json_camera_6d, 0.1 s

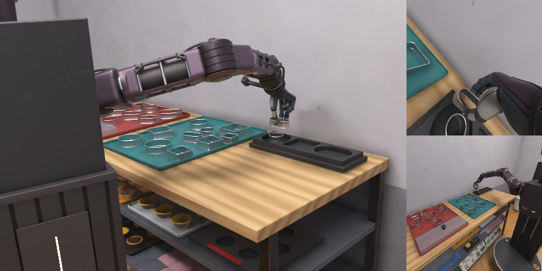R 240 -51 1327, 5 95 29, 63 -26 73, 28, tips 13 17 105, 20 59 105, 5 58 106, -8 35 47, -18 35 43. Base. Camera 428, -5 -96 -29
{"arm": {"position": [0.240, -0.051, 1.327], "rotation": [-0.772, -0.146, 0.619, 0.633, -0.259, 0.729], "gripper": 0.028, "thumb": [0.013, 0.017, 0.105], "index": [0.020, 0.059, 0.105], "middle": [0.005, 0.058, 0.106], "ring": [-0.008, 0.035, 0.047], "little": [-0.018, 0.035, 0.043]}, "base": [0.000, 0.000, 0.000]}

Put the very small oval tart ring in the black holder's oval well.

{"arm": {"position": [0.240, -0.051, 1.326], "rotation": [-0.772, -0.146, 0.618, 0.633, -0.258, 0.730], "gripper": 0.014, "thumb": [0.013, 0.030, 0.102], "index": [0.019, 0.054, 0.104], "middle": [0.005, 0.051, 0.103], "ring": [-0.008, 0.035, 0.048], "little": [-0.018, 0.035, 0.043]}, "base": [-0.049, 0.001, -0.088]}
